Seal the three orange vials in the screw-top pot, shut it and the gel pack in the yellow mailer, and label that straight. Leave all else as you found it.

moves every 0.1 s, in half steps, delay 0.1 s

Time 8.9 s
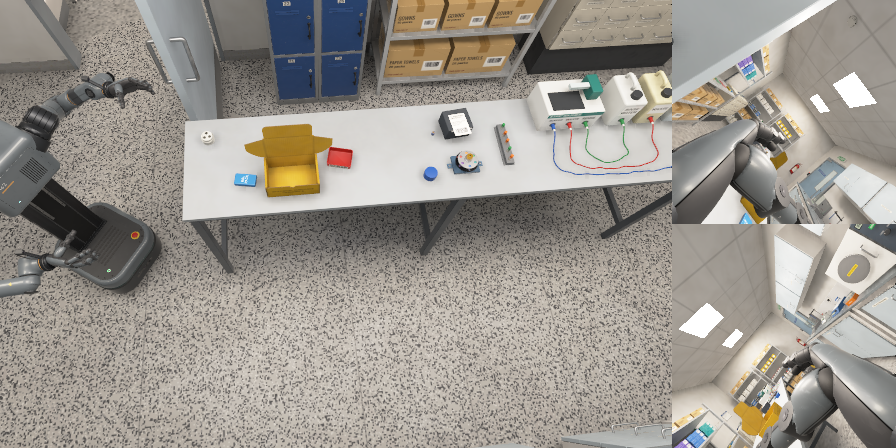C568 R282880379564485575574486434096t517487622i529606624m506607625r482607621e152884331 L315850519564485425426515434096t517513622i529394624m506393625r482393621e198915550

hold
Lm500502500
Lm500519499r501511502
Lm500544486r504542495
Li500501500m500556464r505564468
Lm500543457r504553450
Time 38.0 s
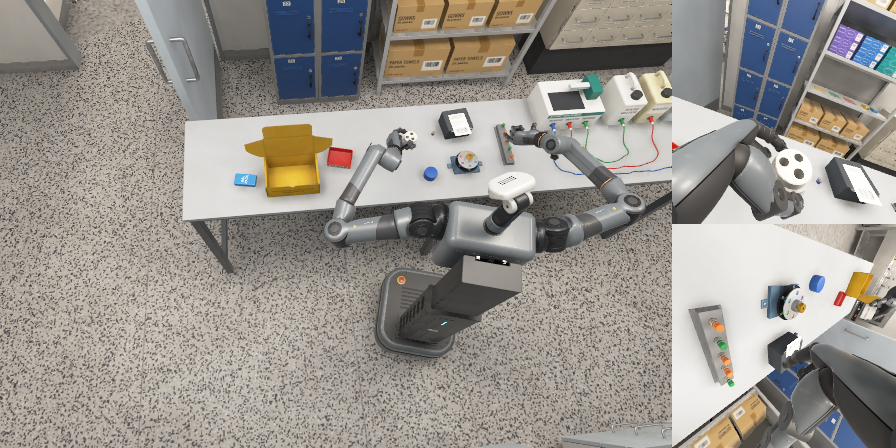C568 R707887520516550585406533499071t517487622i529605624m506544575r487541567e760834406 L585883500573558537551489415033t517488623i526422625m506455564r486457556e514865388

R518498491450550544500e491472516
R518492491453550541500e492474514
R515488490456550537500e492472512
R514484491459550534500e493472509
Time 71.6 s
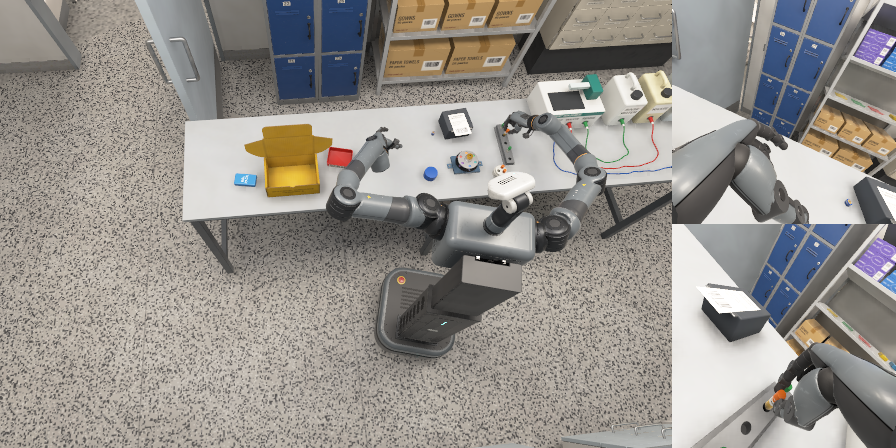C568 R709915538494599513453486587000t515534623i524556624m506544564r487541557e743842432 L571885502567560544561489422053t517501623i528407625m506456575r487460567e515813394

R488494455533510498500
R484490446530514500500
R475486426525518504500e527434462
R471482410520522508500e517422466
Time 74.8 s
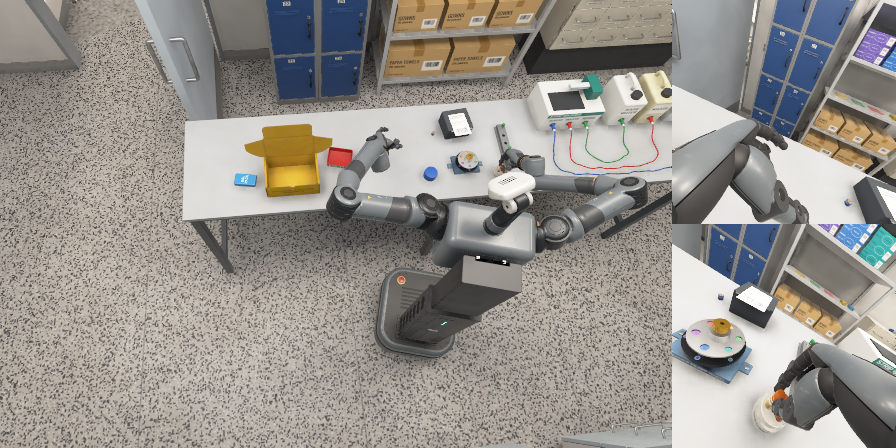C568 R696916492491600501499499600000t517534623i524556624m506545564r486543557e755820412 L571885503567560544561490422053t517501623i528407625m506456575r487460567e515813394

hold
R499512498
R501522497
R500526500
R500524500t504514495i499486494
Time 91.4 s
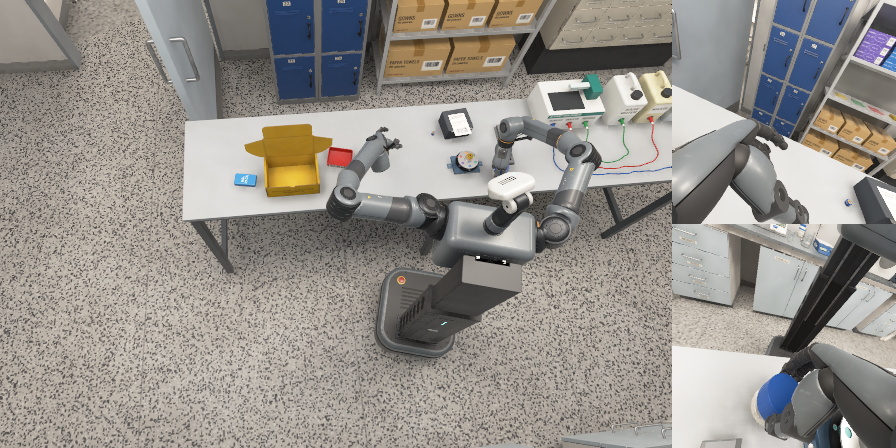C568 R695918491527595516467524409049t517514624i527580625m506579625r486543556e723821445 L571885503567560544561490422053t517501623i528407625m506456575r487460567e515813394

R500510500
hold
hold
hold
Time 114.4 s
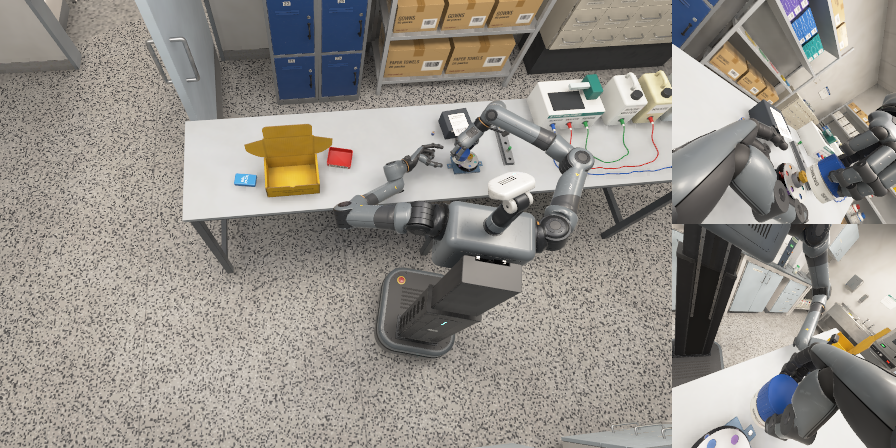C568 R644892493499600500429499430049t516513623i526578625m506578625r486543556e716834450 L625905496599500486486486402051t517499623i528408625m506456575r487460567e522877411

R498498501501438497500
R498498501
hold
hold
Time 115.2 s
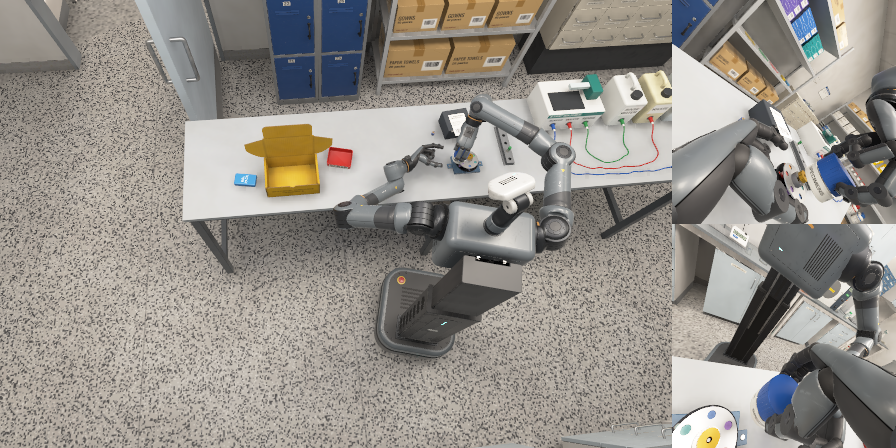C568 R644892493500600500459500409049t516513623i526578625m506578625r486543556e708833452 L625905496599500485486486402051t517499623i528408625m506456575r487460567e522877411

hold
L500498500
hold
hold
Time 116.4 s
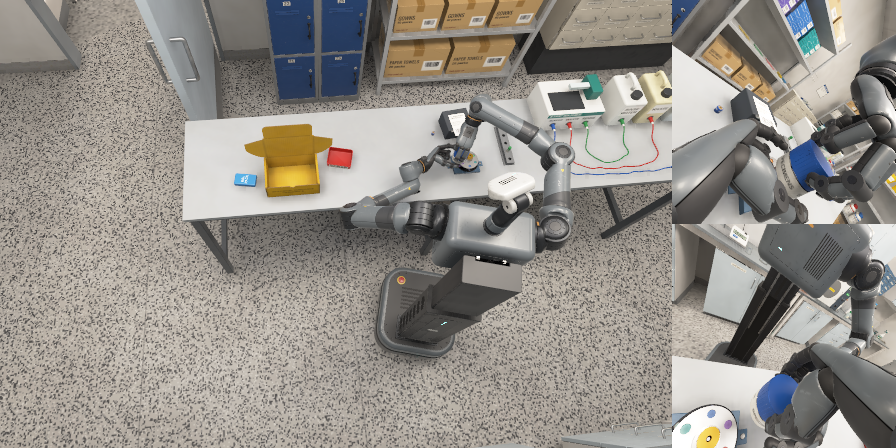C568 R644892493500600500459500409049t516513623i526578624m506578625r486543556e707833452 L643901493599500485486486402051t517499623i528408625m506456575r487460567e529886414

hold
L500498500t500497500i500503500
Lt500491500i499509500
Lt500488500i499513500
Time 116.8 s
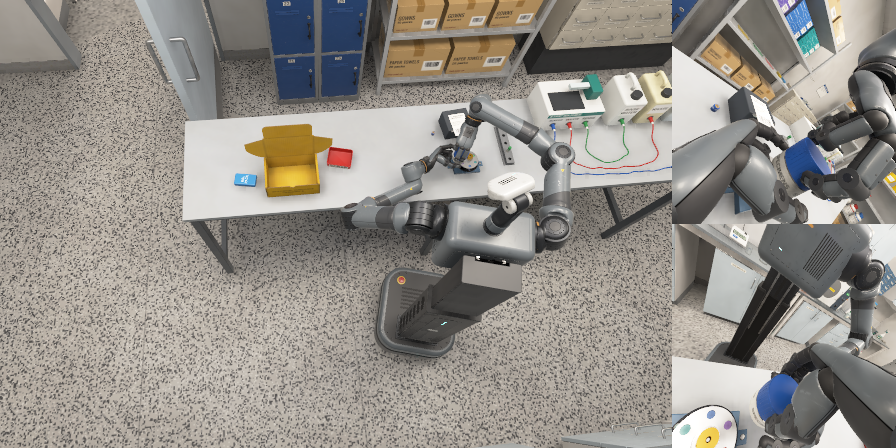C568 R644892493500600500459500409049t516513623i526578625m506578625r486543556e708833452 L643901493599500486486486402046t517497623i527411625m506456575r487460567e529886414

Lt500488500i499512500
Lt500489500i499512500
Lt500496500i500499500
Lt501488499i499515498m500500499r500500498
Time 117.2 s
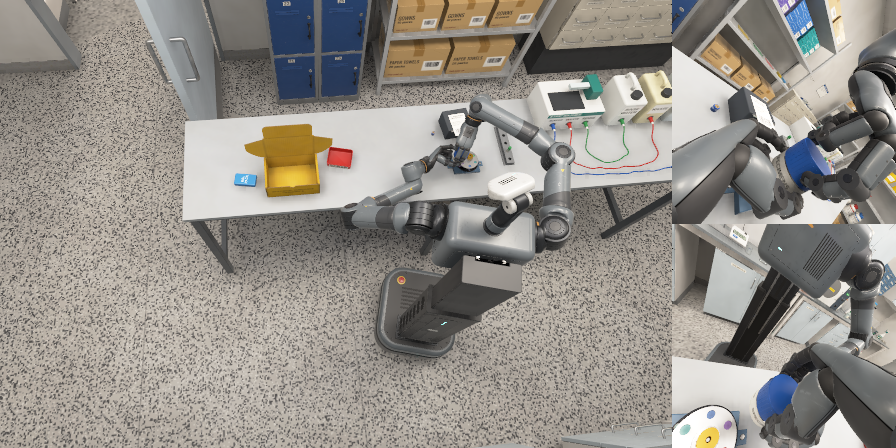C568 R644892493500600500459500409049t516513623i526578625m506578625r486543556e708833452 L643901493599500486486486402033t516488624i527419625m506456575r487460567e529886414

L502500499t502472494i497530492m500500497r500500497
Lt504460488i497542485
Lm500500497r500500497
Lt505458487i496543484m500500497r500500497
Lt506458487m500500497
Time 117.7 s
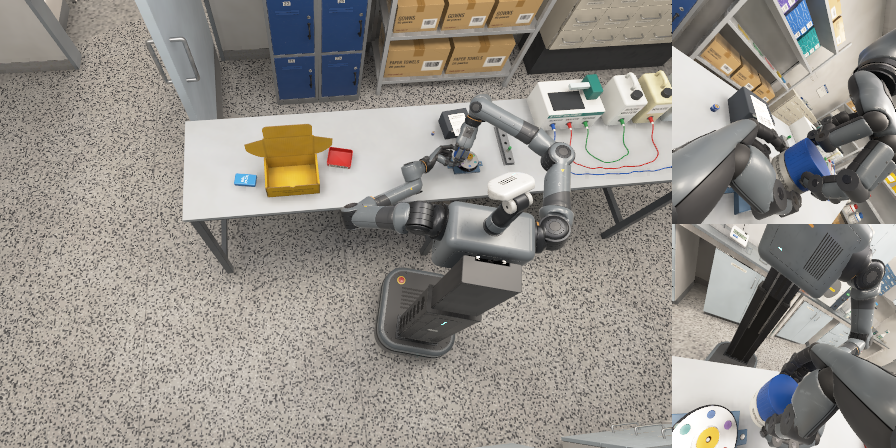C568 R644892493500600500459500409049t516513623i526578625m506578625r486543556e708833452 L643901493599500485486486402030t515485623i526421625m506456571r487460563e529886414

Lm500500497r500500497
R500498500500504500500t506544487
R500498500498530501500 Lt507459487m500500497r500500497
R501498502498560501500e552492485
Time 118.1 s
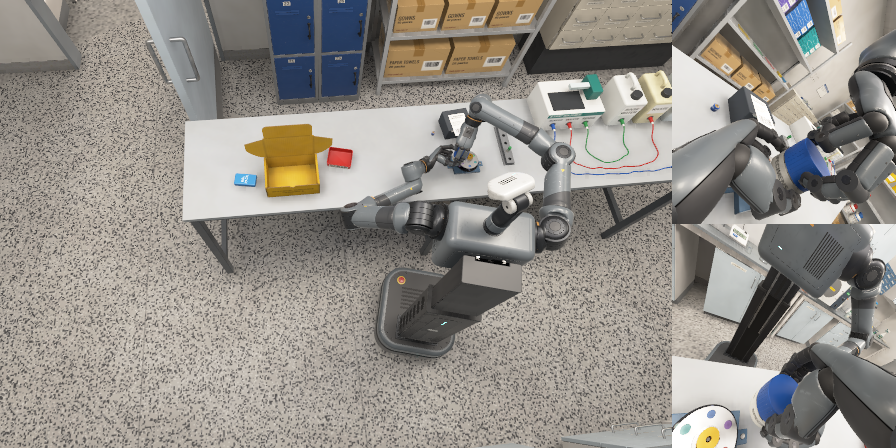C568 R644892493500600501458501409049t516513623i526578625m506578625r486543556e708833452 L643901493599500485486486402030t515485623i526421625m506456568r487460560e529886414

R501498502499574503500
R503500501501574502500e567480473 L503500497502500499500m500500497r500499498
R503500501501574502500
R499496503501574502500
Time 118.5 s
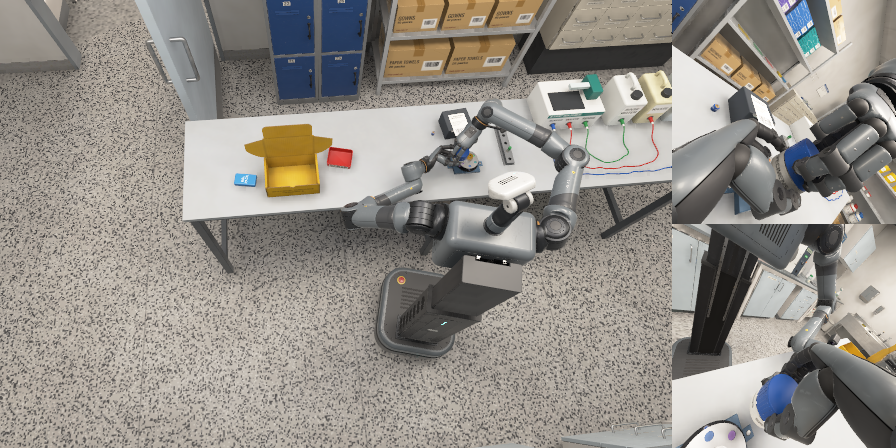C568 R644893493501600500416501445049t517513624i526578625m506578625r486543556e724829446 L643901493599500485486486402030t515485623i527420625m506456565r487459558e529886414

R499498503499574503500e550470469 Lm500499499r500498499
R501498502499576503500
R503498503500576500500
R503498503500574500500e517432470
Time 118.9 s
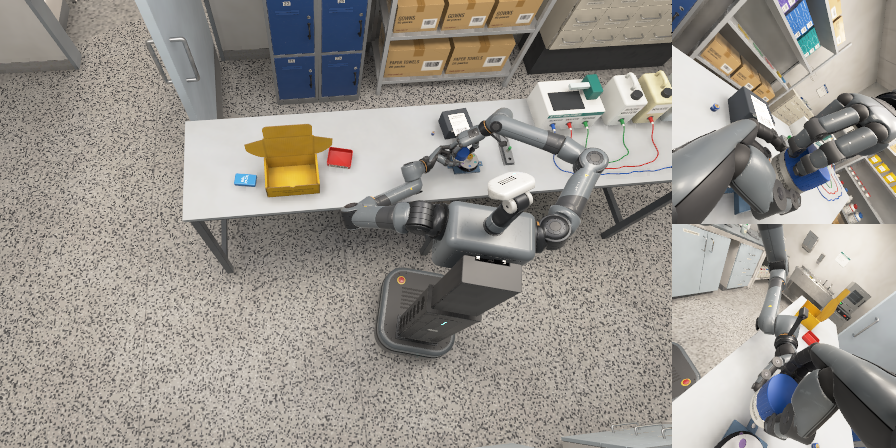C568 R644893493500600500400500491049t518513624i526578625m506578625r486543556e731824441 L643901493599500485486486402030t515485623i527420625m506455563r486457556e529886414

R501498502500566500500
R501498502500558500500e480418482
R501498502500552500500
R502500499500550500500e490464489
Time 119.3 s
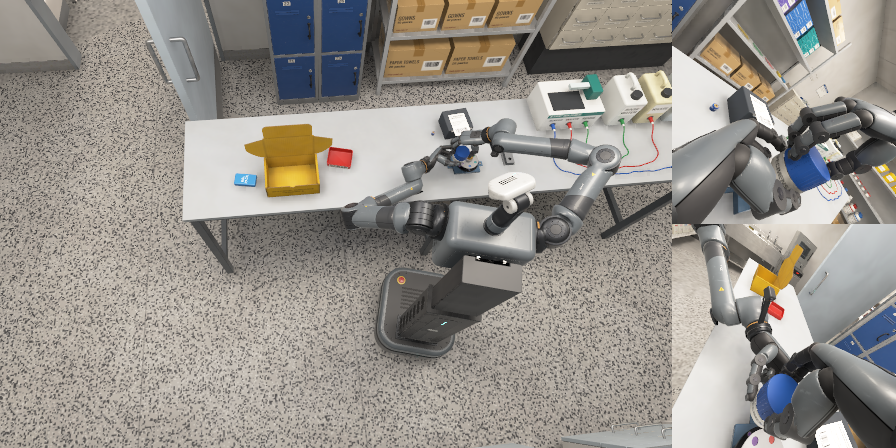C568 R644893494500600500408501540049t518513624i526578625m506577625r486543556e731808436 L643900493599500485485486402030t515485623i527420625m506455563r486457556e529886414

R502500499500550500500e518516496 Lt508459487
R504500500500544500500
R503498501501526502500
R501500502500510500500t503544487
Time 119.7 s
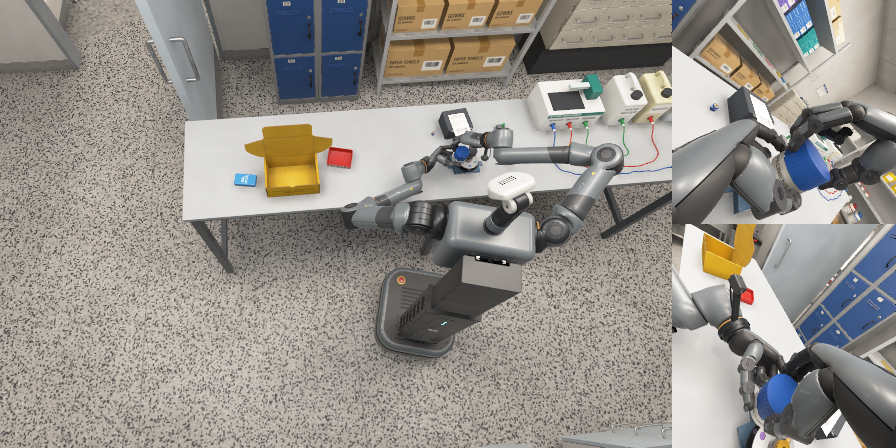C568 R644892493500600500429500571049t518513624i526578625m506577625r486543556e733808435 L644900493599500485485486402031t516485623i527420625m506455563r486457556e529886414

R498500501
hold
R500498500500506500500
R502498499500520500500 L500500500
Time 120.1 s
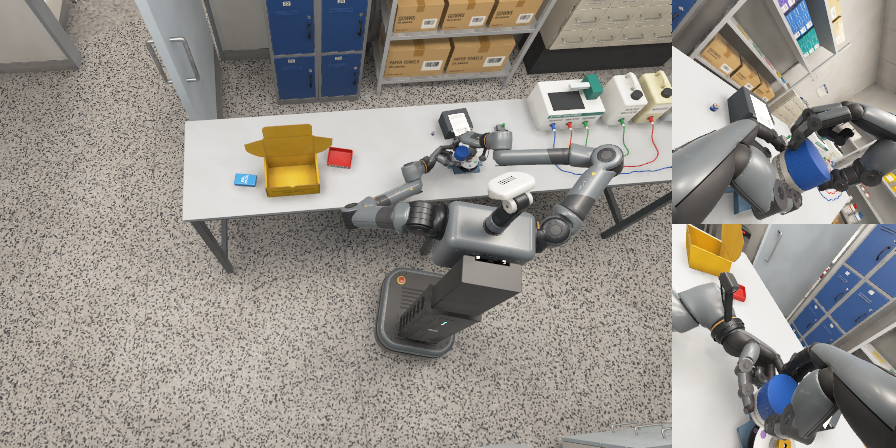C568 R644893494500600500431500572049t517513624i526578625m506578625r486543556e733808435 L643901493599500485486486402031t516485624i527420625m506455563r486457556e529886413

R504500500500534500500
R502500499500542500500
R500500500500538500500
R500498500500520500500
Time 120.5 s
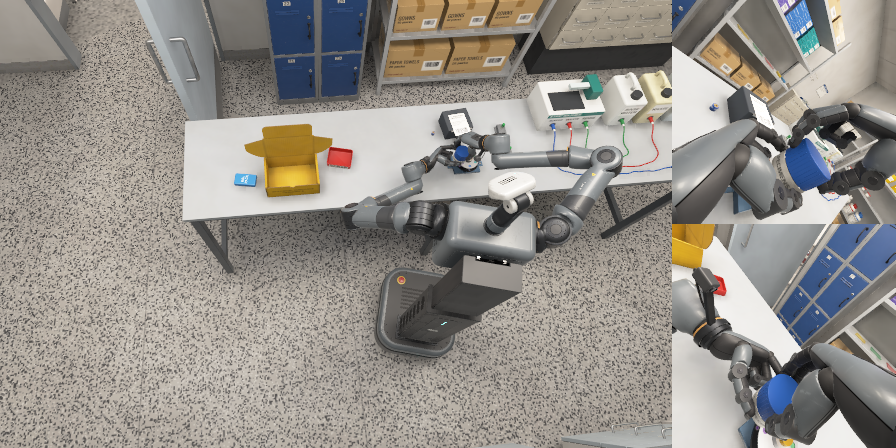C568 R644893494500600500451500587049t516513623i526578625m506578625r486543556e734812436 L644901493599500485485486402031t517485624i527420625m506455563r486457556e529886414

hold
hold
R502500499499530498500t505543488i499477495m500480494e485496510
R502500499499556498500
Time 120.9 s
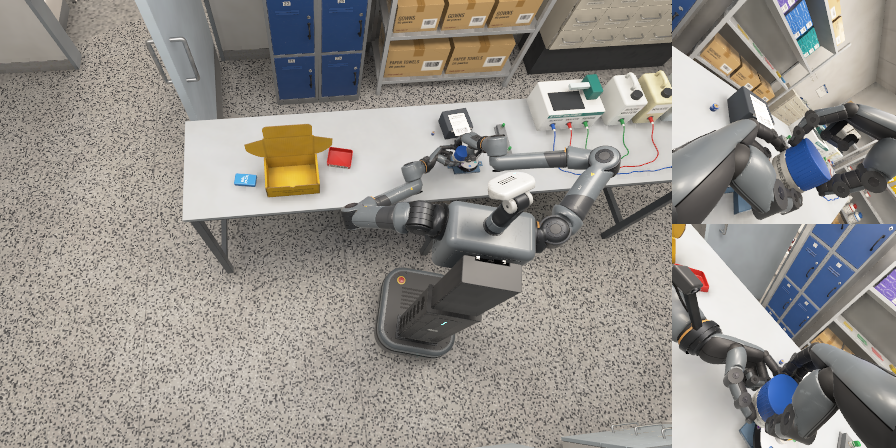C568 R644892494499600500456499590049t516513624i526578625m506578625r486543556e734812436 L643901493599500485485486402031t517485624i527420625m506455563r486457556e529886414

R499498498500544500500
hold
hold
hold
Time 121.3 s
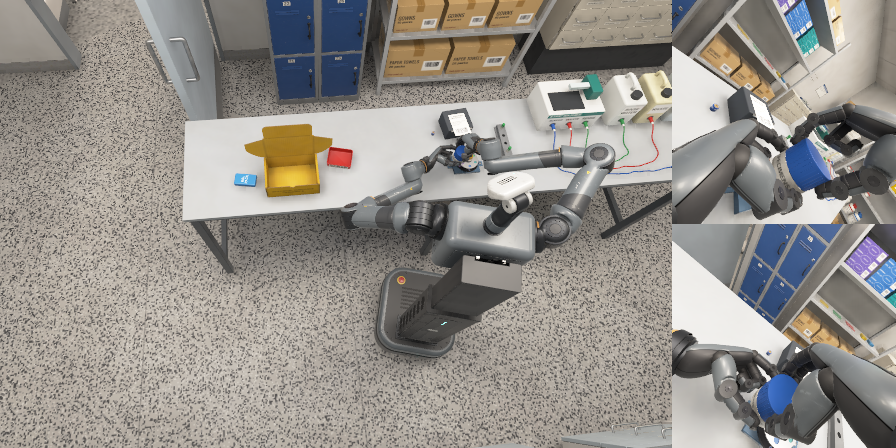C568 R644892494500600501483499599049t516513624i526578625m506578625r486543556e730813439 L643901493599500485485486402031t517485624i527421625m506455563r486457556e529886414

R504500499497530499500e476490511
R502500499497558499500
R497500499499544498500
hold
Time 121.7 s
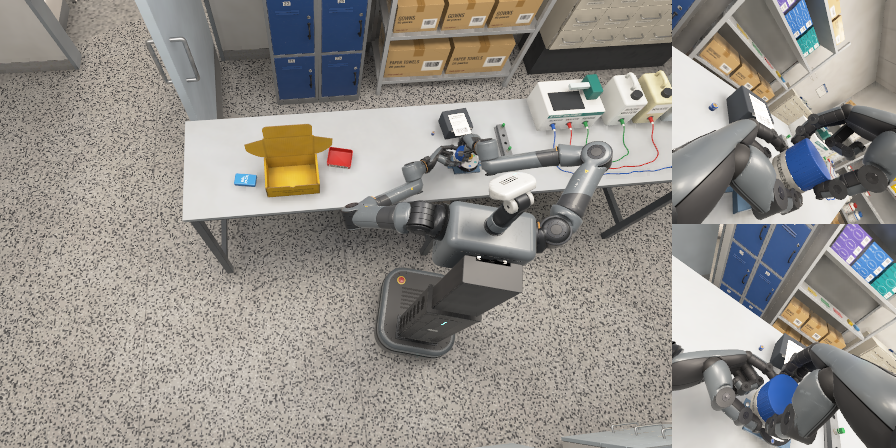C568 R645893493500600500508500600049t515513624i526578625m506578625r486543556e725812442 L644901493599500485485486402031t517485624i527421625m506455563r486457556e529886414

hold
Rt508542488
Rt506533493i499483497m500484496
Rt502511499i500494499m500495499
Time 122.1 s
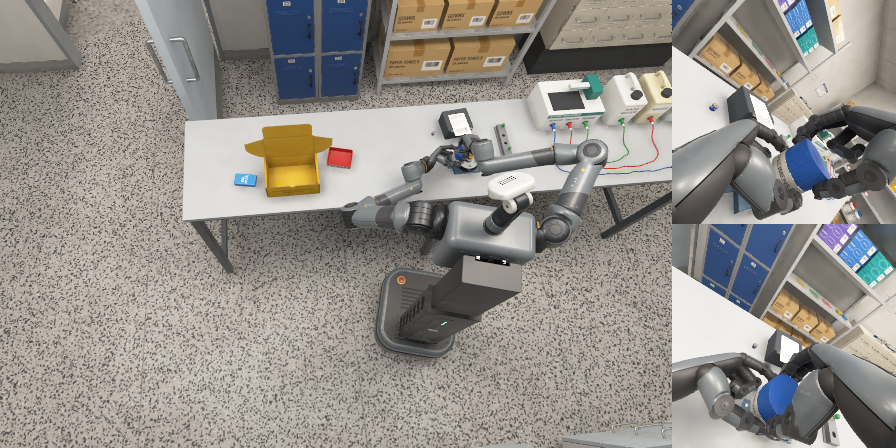C568 R645893493500600501510499600049t515513624i526578625m506578625r486543556e724812442 L644901493599500485485486402031t517485624i527421625m506455563r486457556e529885414

Rt499500500i500501500m500501500
Rt500499500m500501500
R504498499500502500500t500499500i500502500m500502500
Rt500499500i500502500m500502500
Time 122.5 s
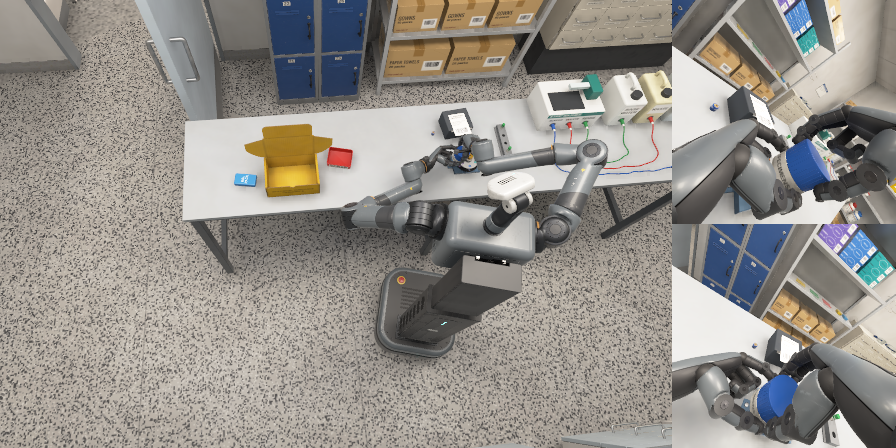C568 R645893493500600500510500599053t515510624i527580625m506580625r486543556e724812442 L643901493599500485485486402031t516485623i527421625m506455563r486457556e529886414

Rt500495499i500505500m500505500r500499502
Rt501493499i501509500m500507499r500499505
Rt502496500i501507500m500504500r500499505
Rt502500501i500502500r500499505
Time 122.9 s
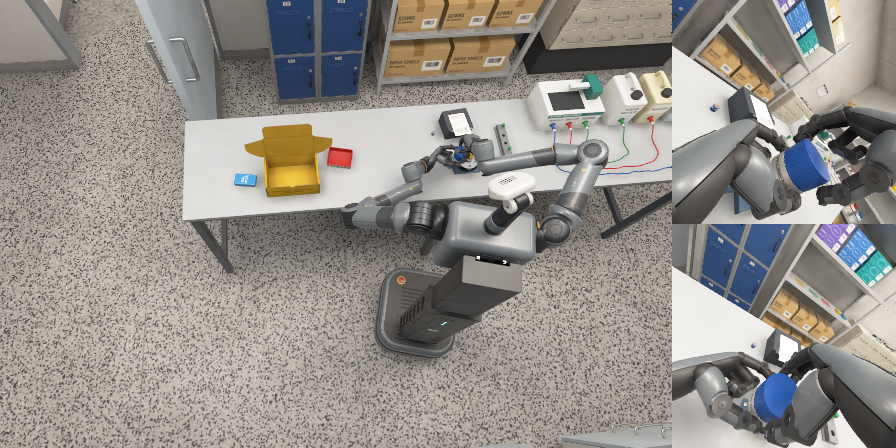C568 R645892493500600501511499599065t515505623i527587625m506586625r487542559e724812442 L643901493599500485486486402031t515485623i527421625m506455563r486457556e529886413

R500500500500494500500t501500501i500499500m500502500r500499505
R498500501500468500500t501501500i500499500r500499504
R498502501498442501500r500499503
R500500500498428501500r500499502e541498472
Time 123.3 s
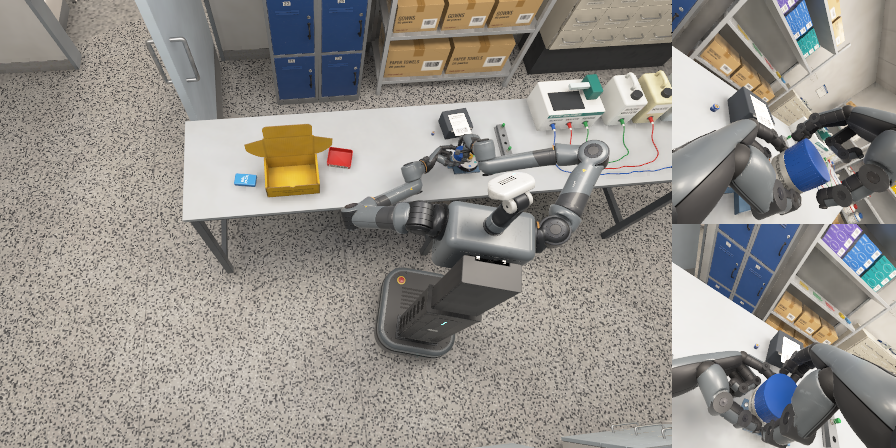C568 R644892494500600500495500600066t517505624i527588625m506588625r487541565e729813440 L643901493599500485486487402031t515485623i527421625m506455563r486457556e529886413

R501500497501424502500
R499500498501424502500r500500501
R498500501500426500500e507474485
R498498501500434500500
